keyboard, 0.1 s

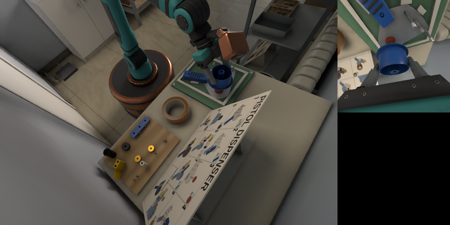R 101 490 404, 39 83 -39, 71 0 70, 73. Camera 605, -17 87 47, 98 19 0

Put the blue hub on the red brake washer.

> f4 x10
